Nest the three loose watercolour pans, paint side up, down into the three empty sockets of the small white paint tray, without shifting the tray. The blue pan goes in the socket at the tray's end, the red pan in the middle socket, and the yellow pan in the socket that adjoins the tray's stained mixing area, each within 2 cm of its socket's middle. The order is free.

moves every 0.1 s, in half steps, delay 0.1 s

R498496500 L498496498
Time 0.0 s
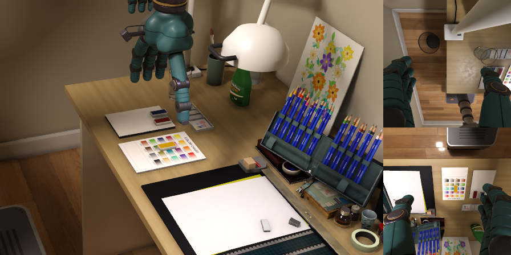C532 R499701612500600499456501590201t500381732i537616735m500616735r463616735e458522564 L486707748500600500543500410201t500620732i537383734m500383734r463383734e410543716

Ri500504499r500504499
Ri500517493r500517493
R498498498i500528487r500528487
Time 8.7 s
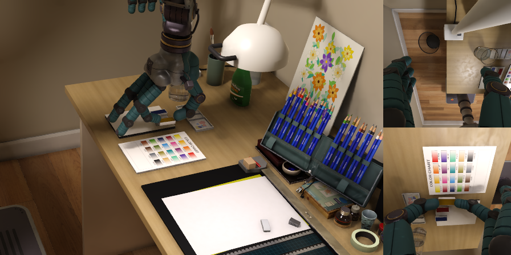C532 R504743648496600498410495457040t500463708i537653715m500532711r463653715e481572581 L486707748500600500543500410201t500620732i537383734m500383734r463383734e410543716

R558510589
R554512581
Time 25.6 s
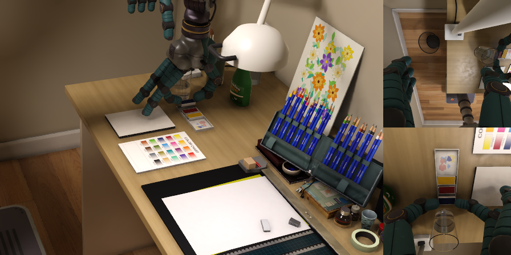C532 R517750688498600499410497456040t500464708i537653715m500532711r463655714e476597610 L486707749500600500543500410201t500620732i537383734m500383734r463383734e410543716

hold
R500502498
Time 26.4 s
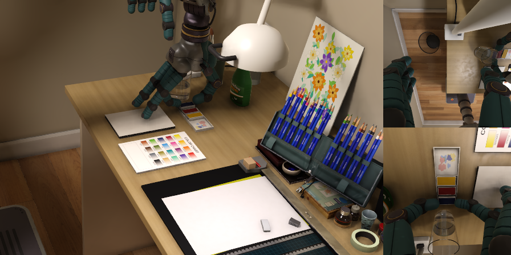C532 R517754688497600499410497456040t500464708i537653715m500532711r463655714e476599610 L486707749500600500543500410201t500620732i537383734m500383734r463383734e410543716

R500502498t500501499i500500501r500502498
Rt500501500i500500501m500499500r500501499
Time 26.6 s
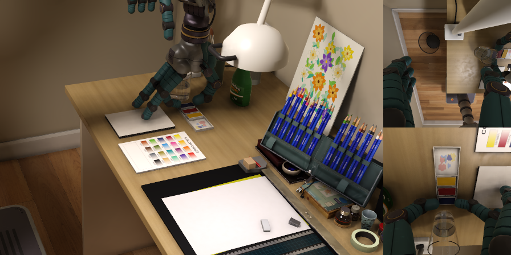C532 R517754688497600499410497456040t500464708i537653715m500532711r463655714e476600610 L486707749500600500543500410201t500620732i537383734m500383734r463383734e410543716

Rt500499500i500499500m500501500r500501500
Rt500498500i500499500m500502500r500502499
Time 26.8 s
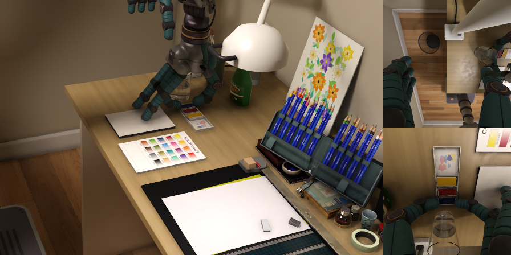C532 R517755688497600499410497456040t500464708i537654715m500532711r463653716e476600610 L486707749500600500543500410201t500620732i537383734m500383734r463383734e410543716

Rt500497500m500503500
Rt500497500i500506496m500504500r500505496
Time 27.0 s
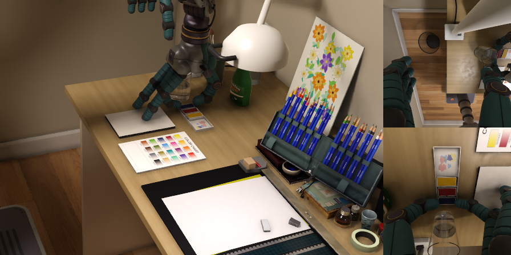C532 R517754688498600499410497456041t500463708i537652716m500533711r463654715e476600610 L486707749500600500543500410201t500620732i537383734m500383734r463383734e410543716

Ri500508494r500507494
Ri500509494r500507494
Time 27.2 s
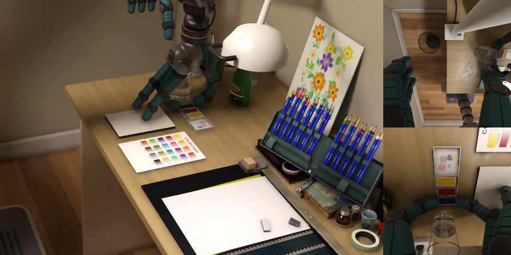C532 R517754688498600499410498456045t500461708i537653715m500535711r463655714e476600610 L486707749500600500543500410201t500620732i537383734m500383734r463383734e410543716

R498496498i500506495r500505495
Ri500504497r500503497
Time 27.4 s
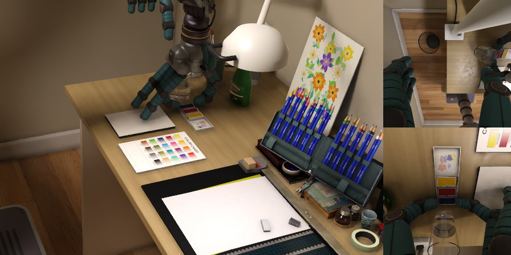C532 R517754688498600499410497456047t500461708i537661709m500537711r463661709e476600610 L486707749500600500543500410201t500620732i537383734m500383734r463383734e410543716

Rr500502498
hold
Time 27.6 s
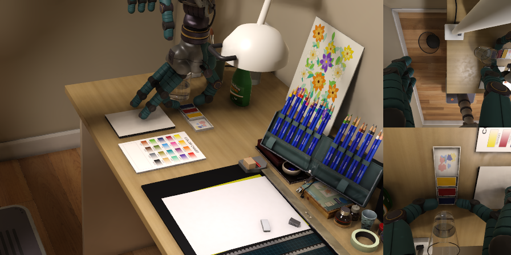C532 R517754688498600499410497456048t500461708i537662708m500537711r463662708e476600610 L486707749500600500543500410201t500620732i537383734m500383734r463383734e410543716

Rr500501499
hold
R498488498
R498478498
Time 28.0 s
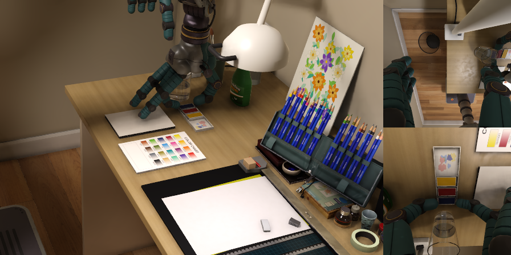C532 R517754688498600499410497456048t500460708i537664707m500537711r463664707e476600610 L486707749500600500543500410201t500620732i537383734m500383734r463383734e410543716

R500464498
R497454496
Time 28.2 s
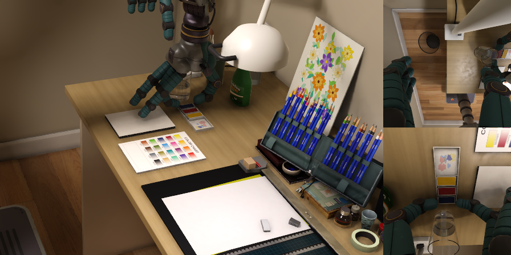C532 R517752688498600499410498456048t500460708i537664707m500537711r463664707e476596610 L486707749500600500543500410201t500620732i537383734m500383734r463383734e410543716

R493442497e504474487
R491430496
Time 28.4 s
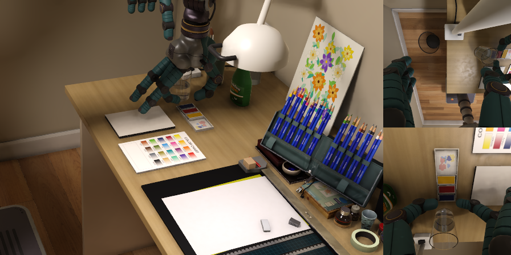C532 R517748688498600500410498456048t500460708i537664707m500537711r463664707e476594609 L486707749500600500543500410201t500620732i537383734m500383734r463383734e410543716

R484422491i500500499
R478420490
